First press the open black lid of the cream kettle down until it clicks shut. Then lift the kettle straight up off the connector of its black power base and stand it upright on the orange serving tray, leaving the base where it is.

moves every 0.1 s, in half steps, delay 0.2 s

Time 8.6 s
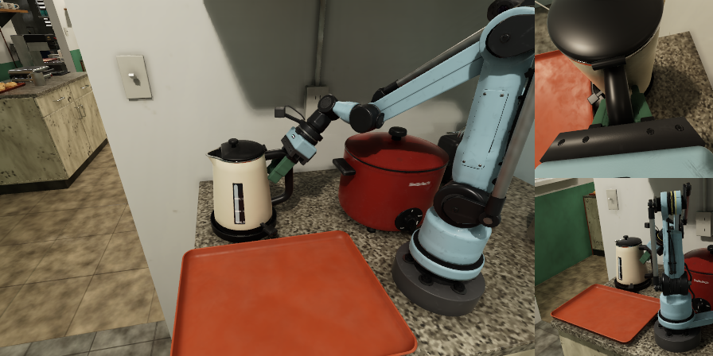C530 R502588403436576489483500599028

R500464500
R498456499
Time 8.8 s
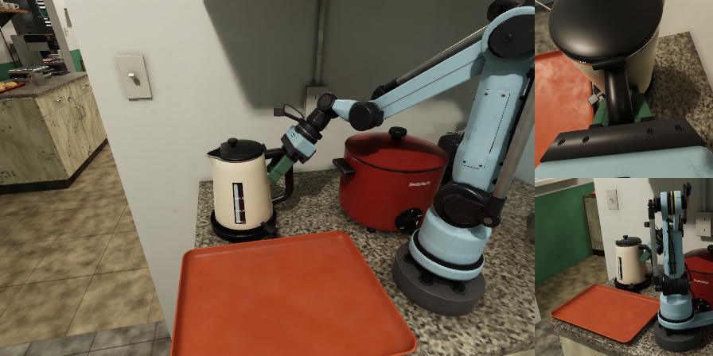C530 R502587404438577490483500599028

R500444500
R500444500
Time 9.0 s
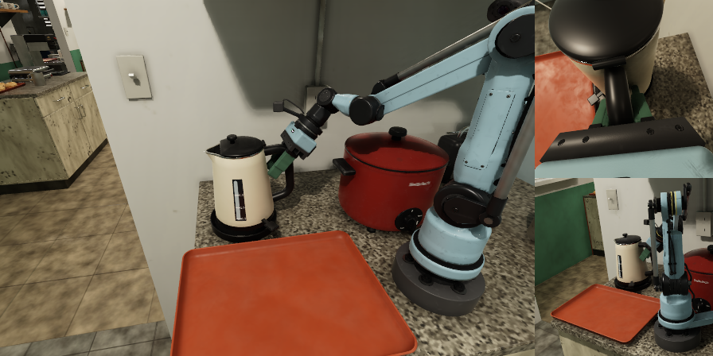C530 R502584403438578489483500599028

R500452500
R500466500
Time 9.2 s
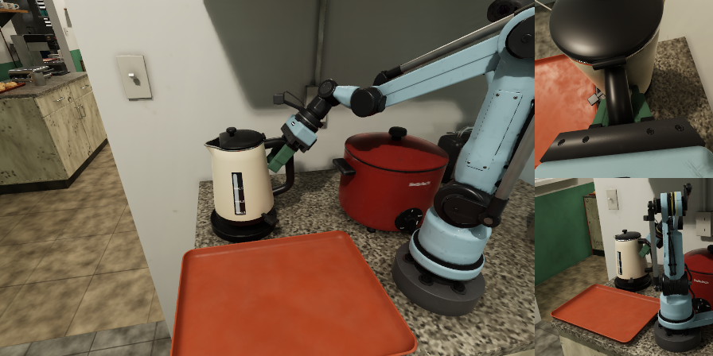C530 R502579403438578489483500599028

hold
hold
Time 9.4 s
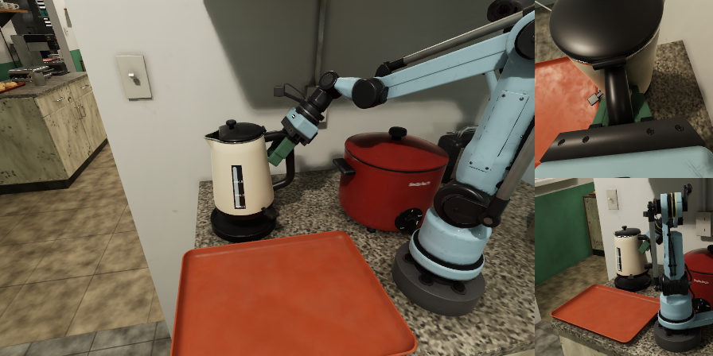C530 R502576403438577489483500599028

hold
R498492499497500510500
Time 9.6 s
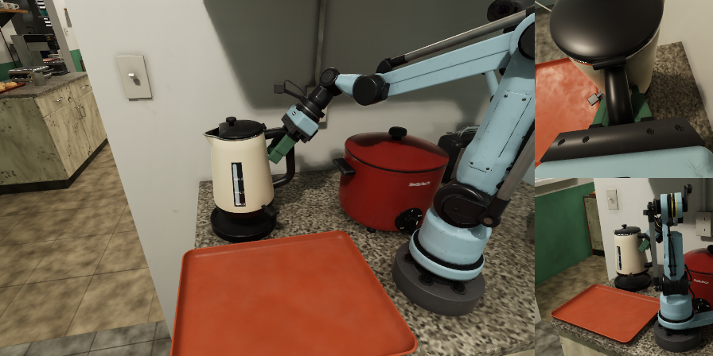C530 R503574403437577489483500599028

R501492498
R506490487497494510500
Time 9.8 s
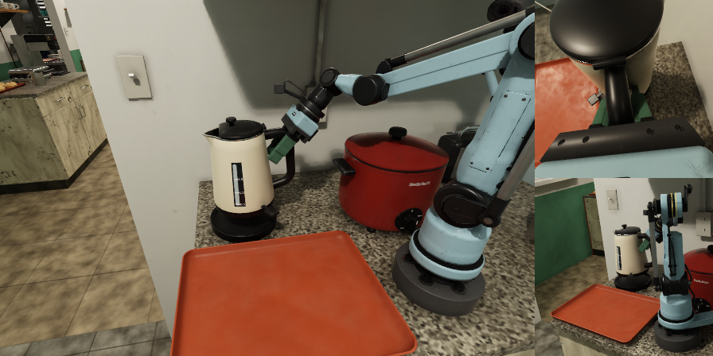C530 R503574404437577489483500599028

R512488472500488508500
R519486455500480508500
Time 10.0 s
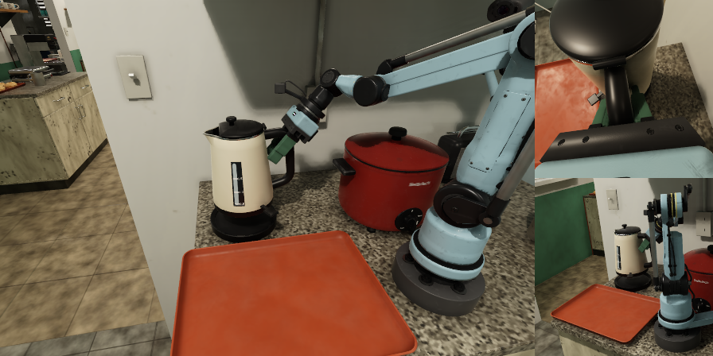C530 R503574403436576489483500599028

R524486442498474508500
R528486431498470506500
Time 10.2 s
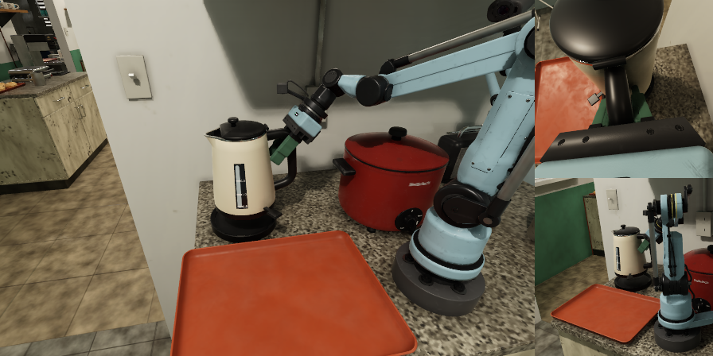C530 R504574400437576486478499597028

R528486421498466506500
R530490415498464506500
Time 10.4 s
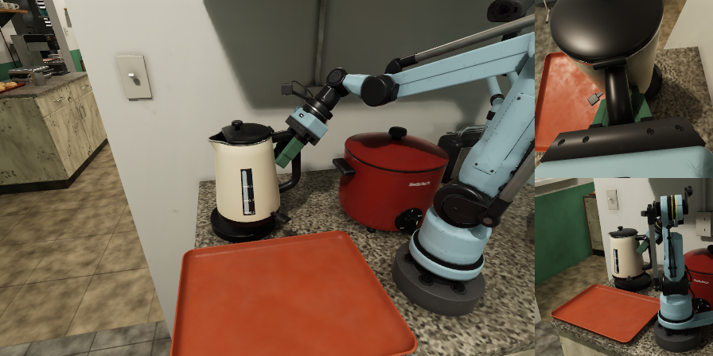C530 R507573394439576480468500595028

R530494415498464506500
R528500414498464506500
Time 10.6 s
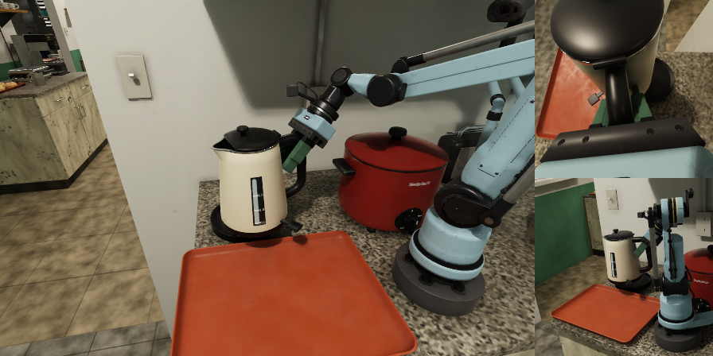C530 R510573386442577473457499590028

R526506414496464505500
R524518415494464507500
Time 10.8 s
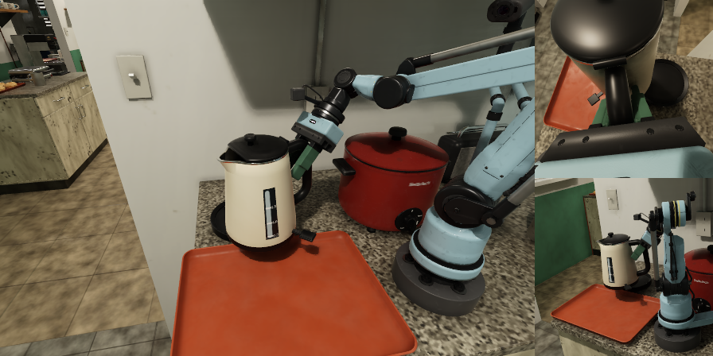C530 R512573379445577468448499586028

R522532421494468507500
R515546438496476505500
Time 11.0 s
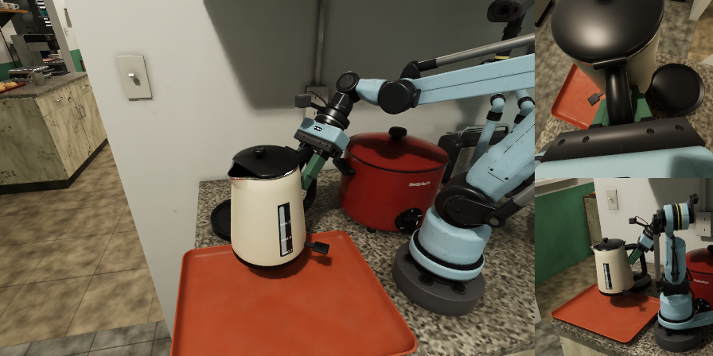C530 R515575368451577460435499576028

R509554461496484505500
R505548483
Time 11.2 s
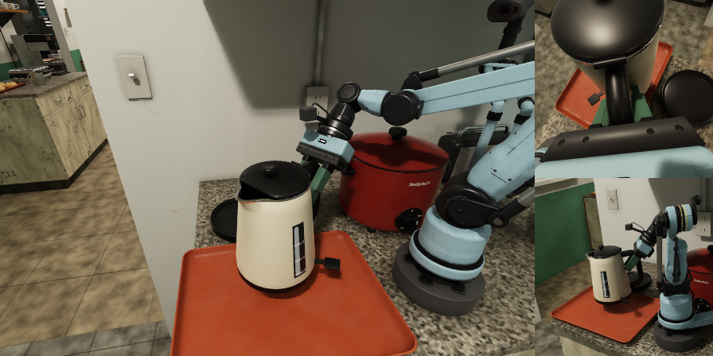C530 R518579361455577454427498569028

R504536495
R500522500
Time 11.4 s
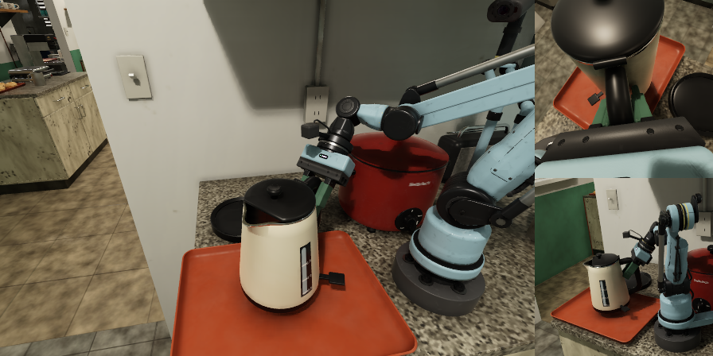C530 R518586357457577453424498565028

R500514500
R499506502495500503500
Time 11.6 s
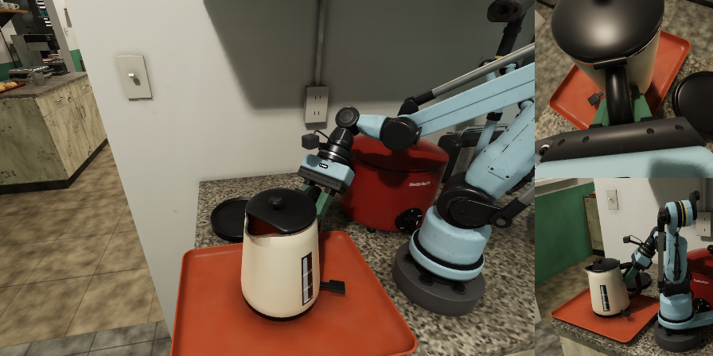C530 R519590357457577453424498565028

hold
hold
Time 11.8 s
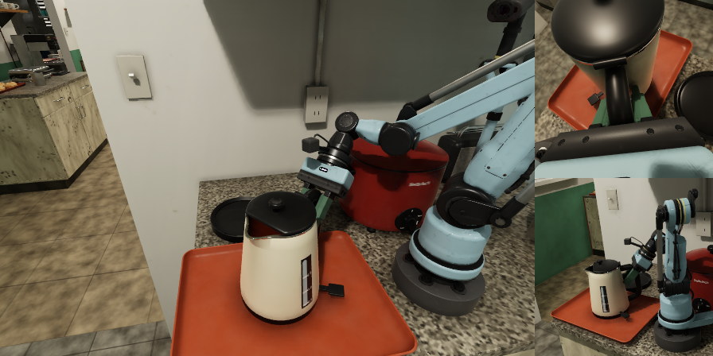C530 R518591357456575450424499565028

hold
R499504498503500497530
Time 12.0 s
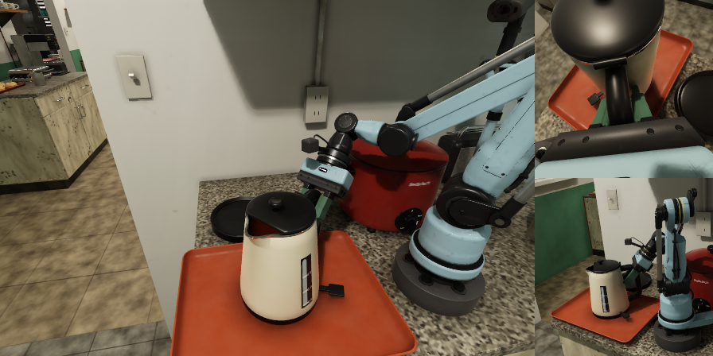C530 R518591357457575450424499565028

hold
hold
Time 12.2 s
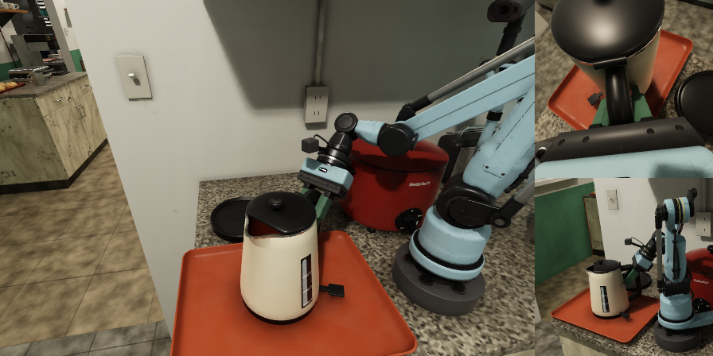C530 R518591357457575450424499565028

hold
hold
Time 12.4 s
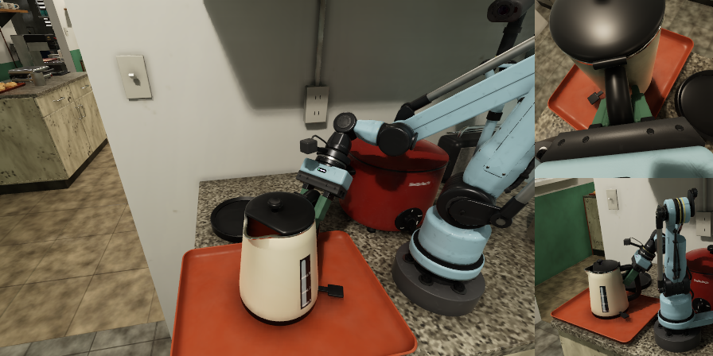C530 R518591357458576451424500565029

hold
hold
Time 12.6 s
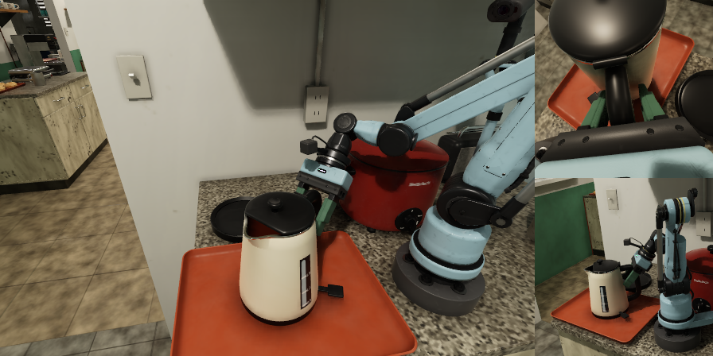C530 R518591357458576451424500565051

hold
R505486505
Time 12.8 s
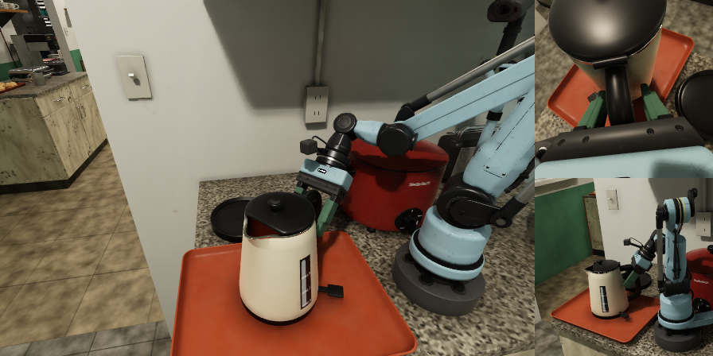C530 R518591357458576451424500565058

R511464513
R517436521
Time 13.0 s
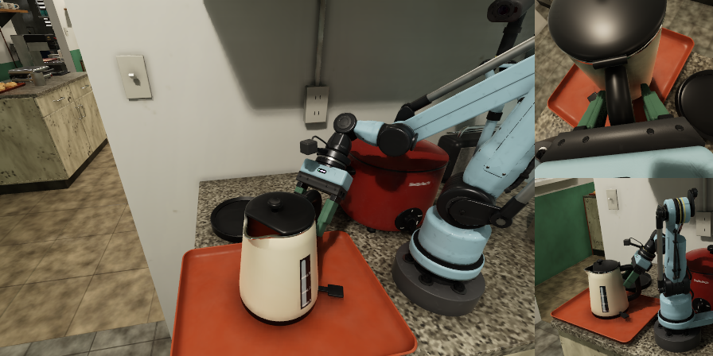C530 R518591357458576451424500565058

R521414522
R519404522
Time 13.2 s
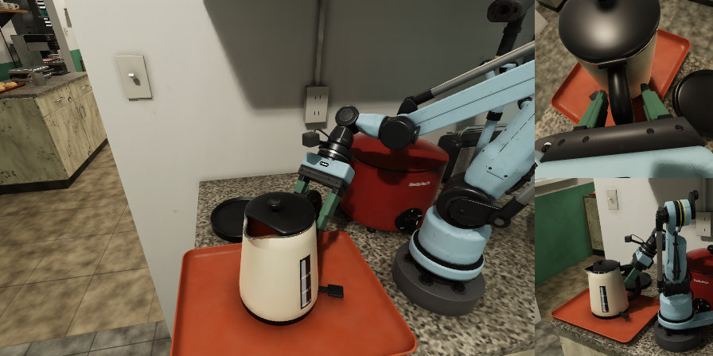C530 R520587358458576451424499565058

R517398519
R514400516
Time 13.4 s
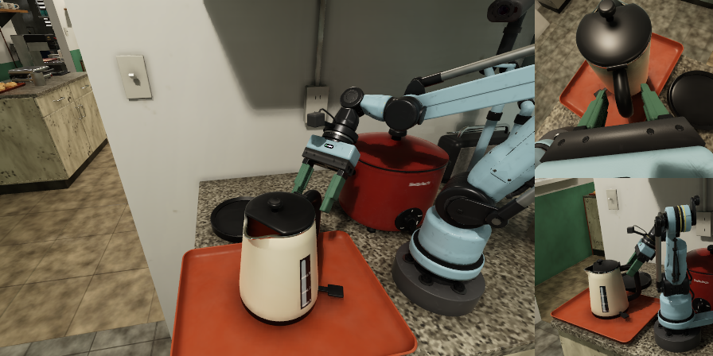C530 R522578361458576451424499565058

R511412513
R508438508
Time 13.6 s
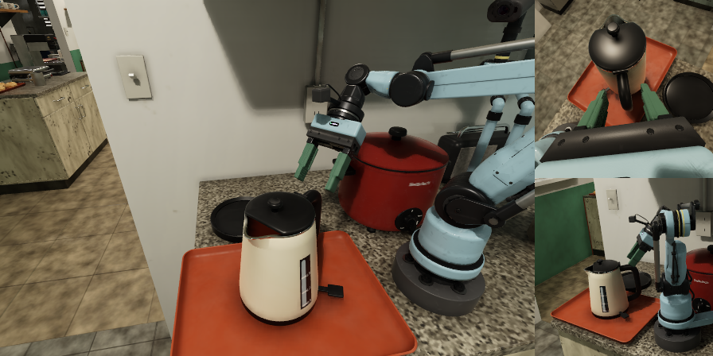C530 R523567363458577451424499565058

R503468505
hold
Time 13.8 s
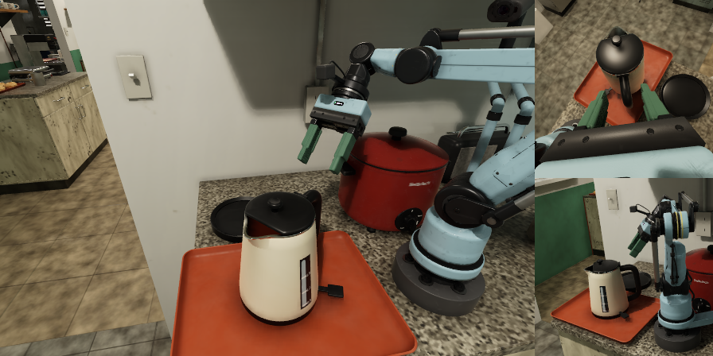C530 R524559364458577451424499565058

hold
hold
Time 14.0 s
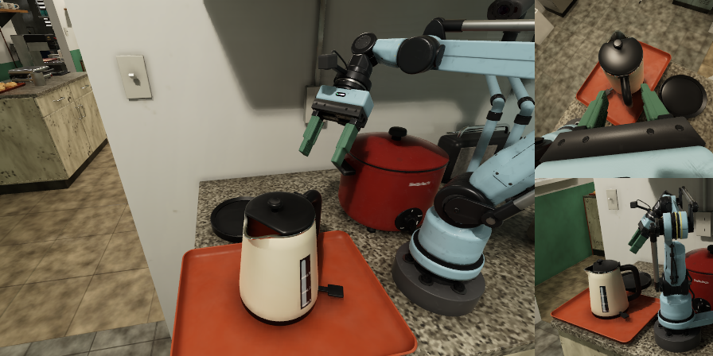C530 R525557364458577451424499565058

hold
hold
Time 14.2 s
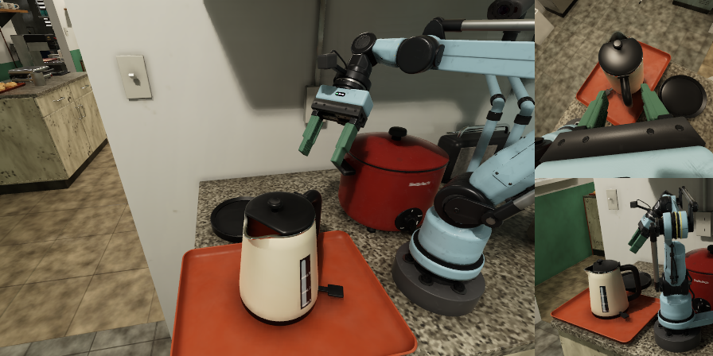C530 R525556365458576451424500565058

hold
hold
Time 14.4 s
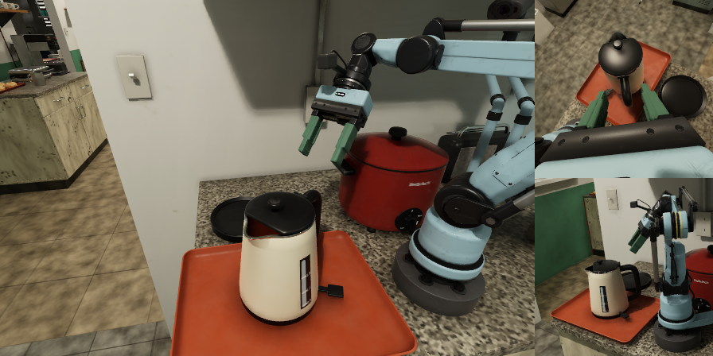C530 R525556364458576451424500565058

hold
hold
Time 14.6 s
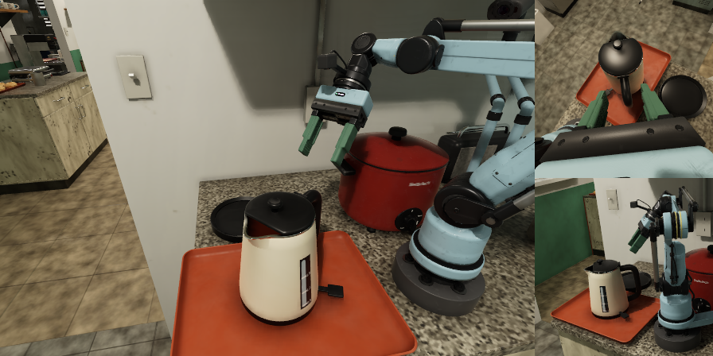C530 R525556364458576451424500565058

hold
hold
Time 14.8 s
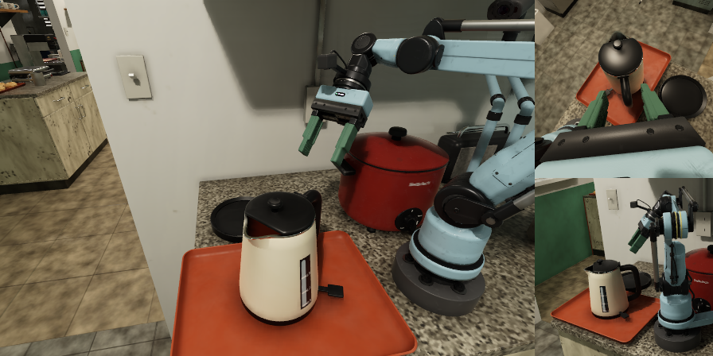C530 R525556364458576451424500565058

hold
hold
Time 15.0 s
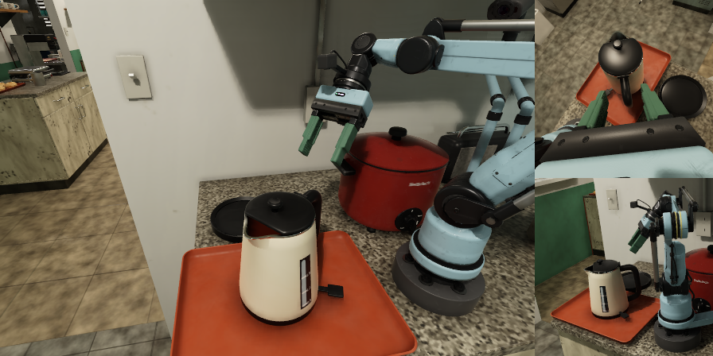C530 R525556364458576451424500565058

hold
hold
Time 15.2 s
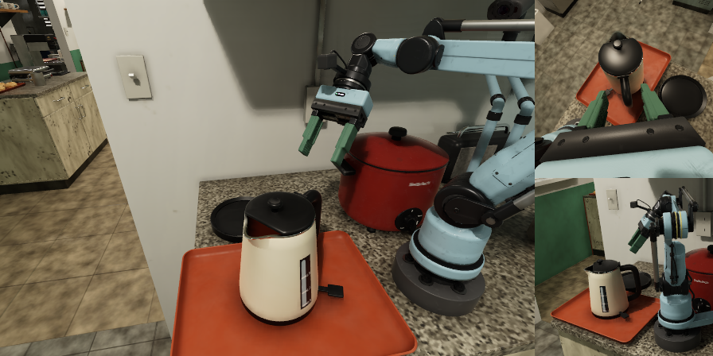C530 R525556364458576451424500565058

hold
hold
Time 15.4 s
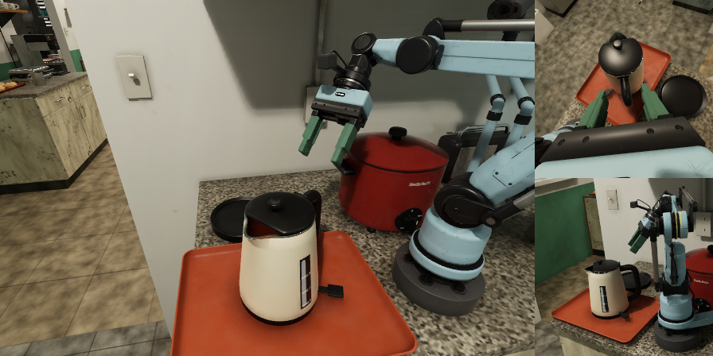C530 R525557364458576451424500565058

done
